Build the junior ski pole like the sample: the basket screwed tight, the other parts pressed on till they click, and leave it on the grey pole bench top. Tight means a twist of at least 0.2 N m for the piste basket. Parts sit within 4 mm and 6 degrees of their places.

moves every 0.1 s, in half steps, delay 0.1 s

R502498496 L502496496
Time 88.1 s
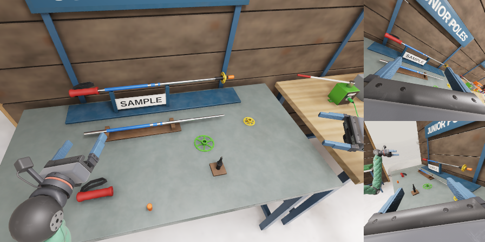C548 R627631364404509527526488596110e719723280 L439617335509510599592462496110e445723225

B501504499
B503515498
L500498500 B506529496
R493496501 B509540495
B511546494
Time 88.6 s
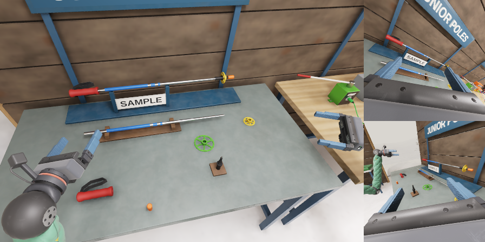C548 R623631365404508527526488596110e714723280 L436616337509510599592462495110e439723227

B510545494
B509539495
B506528496
B503514498
hold
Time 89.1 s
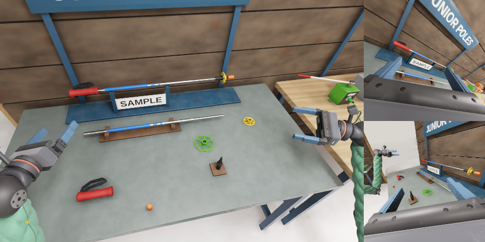C548 R604631370405509529528488595110e696723283 L416618346512511599592461493110e420722236

hold
hold
hold
R496498498 L496500498
Re533482496
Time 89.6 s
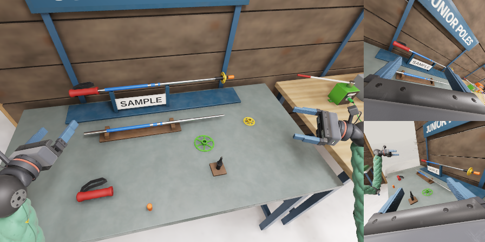C548 R605631370405509529528488595110e695723283 L416617346512510599592462493110e419723236

Re567460490
Re584446487
Re579444487
R501498498e574442489 L501498498
Re571438490
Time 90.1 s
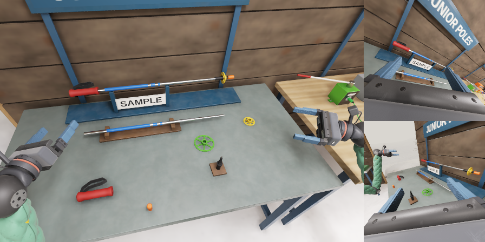C548 R605631369405509529528488595110e710714281 L417617346512510599592462493110e419723236

Re567438490
Re560438491
Re554438493
Re550438493
Re547436494
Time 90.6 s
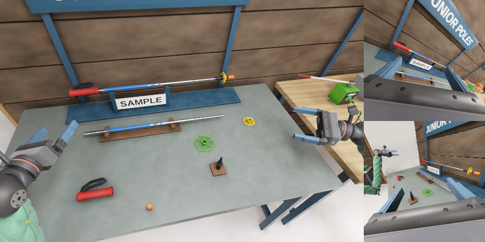C548 R605631370405509529528488595110e728697278 L417617346512510599592462493110e419723236

Re542438496
Re538440496
Re535440497
Re528444498
hold
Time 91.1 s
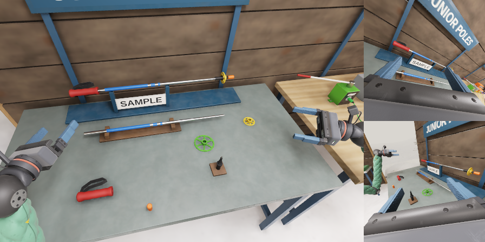C548 R605631370405509529528488595110e740680275 L417617346512510599592462493110e419723236

hold
hold
hold
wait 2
L507494499501502503500
L517492506501504503500
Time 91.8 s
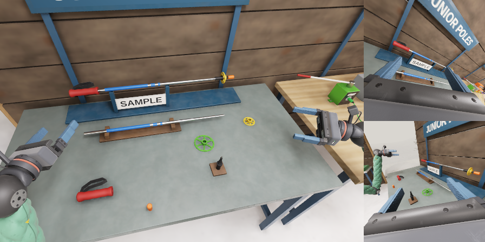C548 R605631370405509529528488595110e742676275 L417617346512510599592462493110e419723236

L531488513502508505500
L548486521503514508500
L561482525504518511500
L576480530503522512500
L589480532504524515500
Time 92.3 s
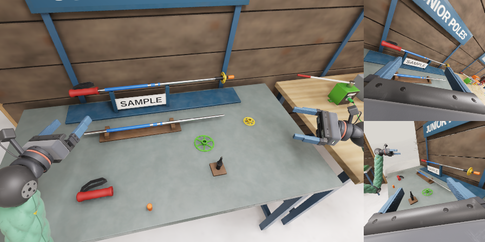C548 R605631370405509529528488595110e742676275 L427614351522510597593468482110e417720239

L600482533505528518500
L611482532507532519500
L623482531507536521500
L627488526507536521500e476456540
L634492522507538521500e473450538
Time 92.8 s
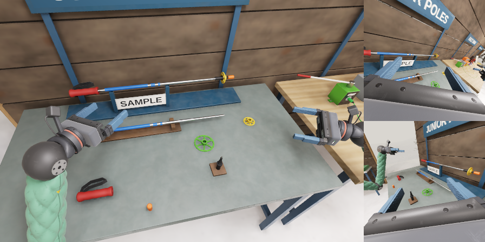C548 R605631370405509529528488595110e742676275 L455611361545511589589485457110e413712247

L638500518506540521500e473444538
L637506511506540521500e475444537
L634514503507542519500e476442535
L631522497505542518500e475440533
L623530493503540517500e474438530
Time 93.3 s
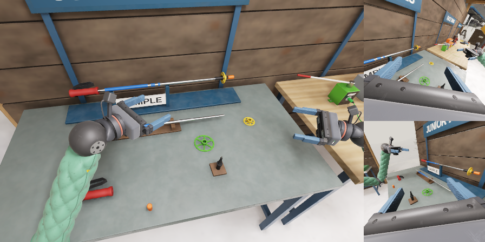C548 R605631370405509529528488595110e742676275 L489613365570518569570502428110e405698255

L611536487504536515500e476438526
L604544483502536514500e474438521
L591548482501534512500e479438521
L578552480497530510500e479440516
L564556478497526507500e481444511
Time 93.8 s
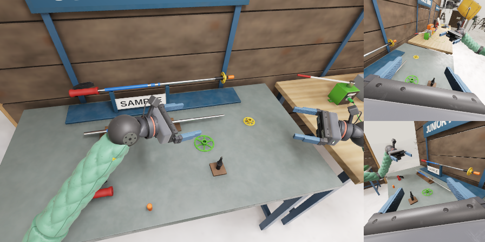C548 R605631370405509529528488595110e742676275 L516624362585526545544510411110e398681260

L552558479497524507500e481446507
L541558480496520505500e483448503
L529558481496516505500e486452502
L519558483494514504500e487456500
L514556485495510502500e485458495
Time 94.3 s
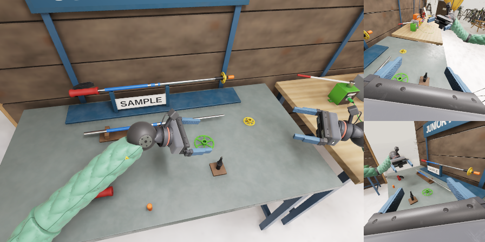C548 R605631370405509529528488595110e742676275 L527640357591532528526509404110e392666260

L506552487495508502500e486464493
L501550485493506501500e488468492
L497544488e492474494
L494540490496502500500e491478491
L493536492496500500500e495482496
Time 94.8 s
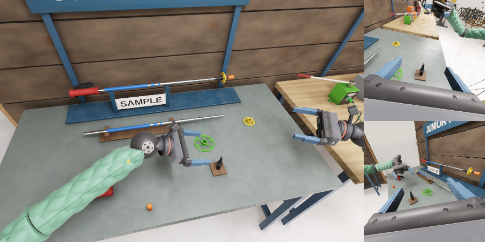C548 R605631370405509529528488595110e742676275 L528652355592534521521504402110e388655256

L490530493496500500500e495484496
L493524492496500500500e498490499
L494516495e499490502
L495512496
L497508496
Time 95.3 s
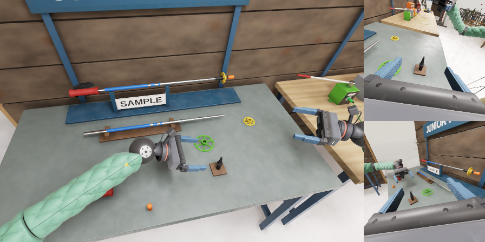C548 R605631370405509529528488595110e742676275 L525661353592534520521500402110e386649253

hold
hold
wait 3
L503494495
hold
hold
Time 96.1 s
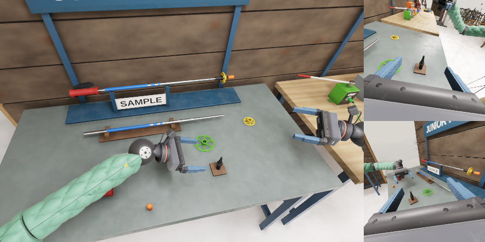C548 R605631370405509529528488595110e742676275 L525661353592534520521500402110e385649253

hold
R501504507501498494500 L503510499500500500480
R498510517498496486491 L505528498498498499460
R493522537498494472500 L513558500498498499460
R488534552497490461482 L521580502500500500460
R486542566498488450500e458444586 L535588506500500500460
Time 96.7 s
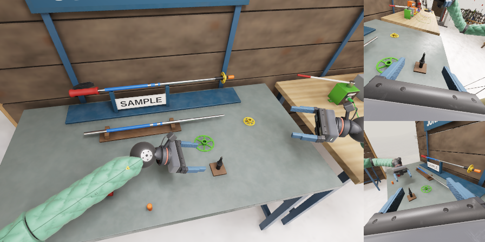C548 R604633373405518527524486596101e740673279 L526667353592534521522499402085e386651253

R486546575497486443491e446436598 L540582508500500500474
R487546578496486440500e439432599 L539560506
R488548574496486440491 L528536502
R491544573497488441500 L513512500
R492544576497486441491 L506502496
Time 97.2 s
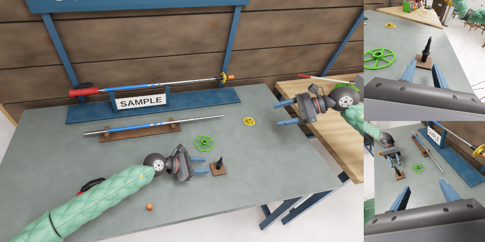C548 R600645391419557516506482598074e727657302 L534685355592534520522499402040e390661259

R493544579496486440500
R494544577496486440491
R494542577498486439500
R494542577497486441493
R496546573497488445500
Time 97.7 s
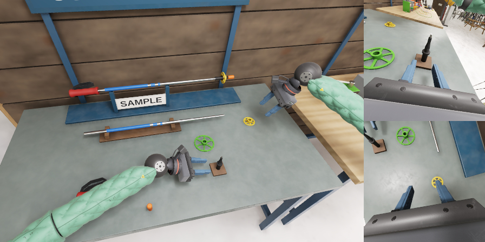C548 R598658413462592504483489598056e704640323 L535686355592534520522499402040e391661259

R498554564498490453497 L501496498
R500564547500492464500
R499568529501494476500
R502560514
R503542504
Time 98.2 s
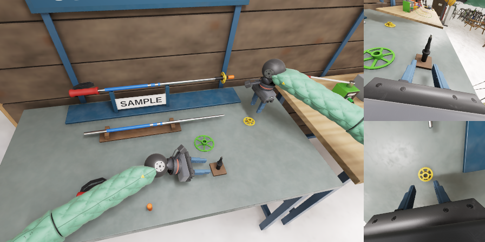C548 R597671427497600500473499596046e683632334 L535686355592534520522500402040e391661260

R502522496
R500506496
hold
hold
R501498498
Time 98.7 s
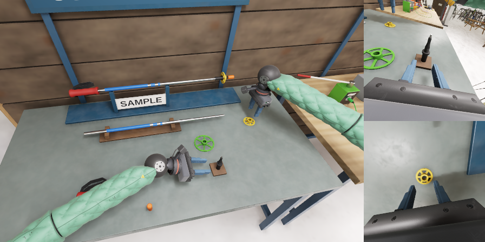C548 R597679429500600500472500596046e682635334 L535686355592534520522500402040e391661259

hold
R504496497
hold
hold
R502496496
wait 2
R501502498 L507498499
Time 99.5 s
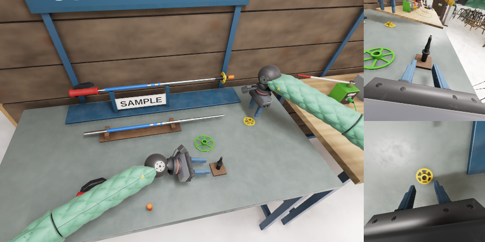C548 R597679428500600500472500596046e682635334 L535686355592534520522500402040e391661259

R501508498 L513500500
R501520498 L523504502
R501528498 L530510506
R501540498 L539514506
R501544498 L546514507
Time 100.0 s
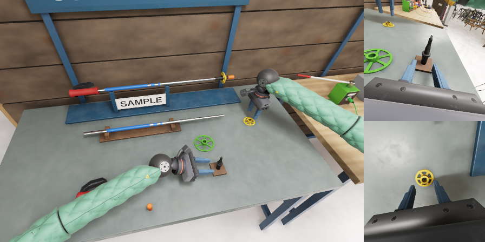C548 R597683429500600500472500596046e682637334 L539687356592534520522500402040e393663263

R502544496 L543512507502498501500e527516544
R500536496 L537510507e524514538
R501522498 L525506503
R499512497 L518502500
hold
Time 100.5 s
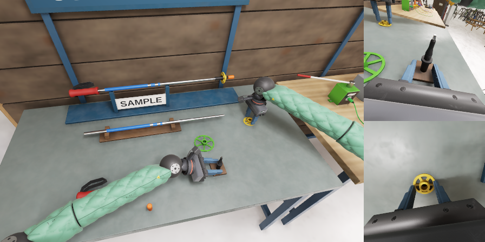C548 R597694429500600500472500596046e682642334 L549691358592534521522500403040e397667270

R501500498 L503498499
hold
R501498498500498500460 L503498499499500502460
R502496496500500500460
R502496496500500500460
R503496499500500500473
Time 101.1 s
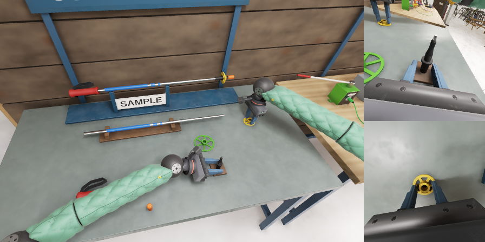C548 R596694428500600500472500596027e682642334 L549691358591535521522500403026e398667272

hold
hold
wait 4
R502486496
R500474496
R494458488500496500500
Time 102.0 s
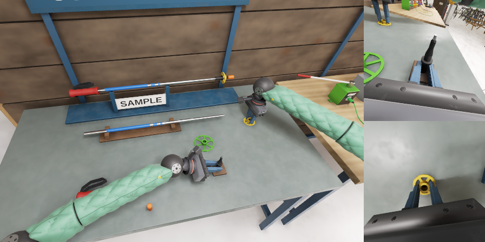C548 R597694429500600500472500596025e682642334 L549691358591535521522500403017e398667272

R486444478500490500500
R474438458500478500500
R461438439500466500500
R446448418500456500500
R436452407499448502500
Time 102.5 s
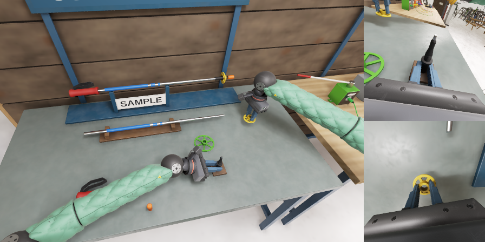C548 R592683423500600500461500592025e683636334 L549691358591535521522500403017e398667272

R431458400497444501500
R431458400498444499500
R430458397500442500500
R432458398499444502500
R432460398497444501500
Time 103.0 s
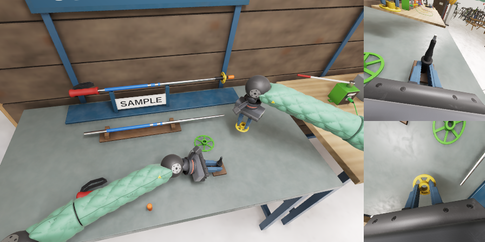C548 R574671397500600501421500561025e683632334 L549691358592535521522500403017e398667272

R432464398498444499500
R430476397500442500500
R433488401500444500500
R438500408499450502500
R449506422497458501500
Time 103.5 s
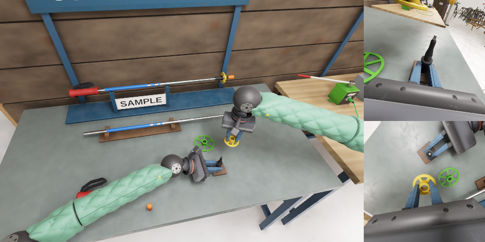C548 R556664371500600501401500515025e676629337 L549691358591535521522500403017e398667272

R463508442497470501500
R477504465500482500500
R489500481500490500500
R497498492
hold
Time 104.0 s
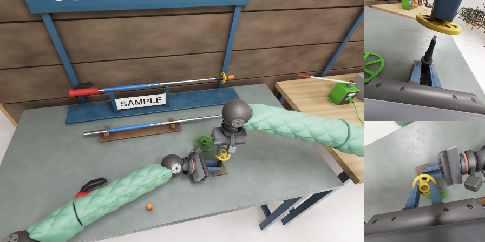C548 R547665358500600500400500491025e670630338 L549691358591535521522500403017e398667272

hold
R503504499
R503512499
R504524497
R504534497
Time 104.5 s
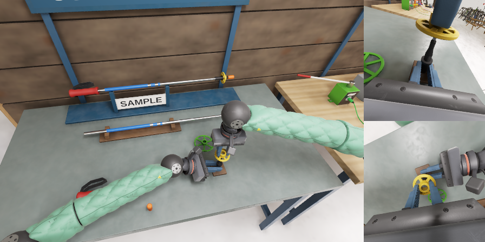C548 R547668358500600500400500490025e670631338 L549691358591535521522500403017e398667272

R503542499
R501542498
R501536498
R502526496
R503514499
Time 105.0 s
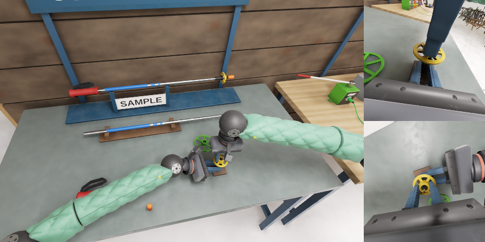C548 R547677358500600500400500490025e671637338 L549691358591535521522500403017e398667272

R501508498 L502496496
hold
hold
R503500499502546501500
R503500499500592500500
